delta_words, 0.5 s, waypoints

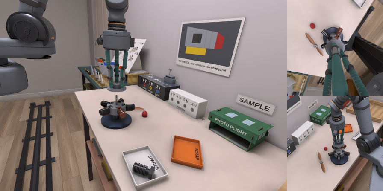R -99 177 581, 0 100 0, 16 0 -99, 31. Base. Camera 1155, 2 36 93, 100 -6 0

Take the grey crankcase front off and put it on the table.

R right 80 down 28 near 48 tipaway 0 close 30 B500500500
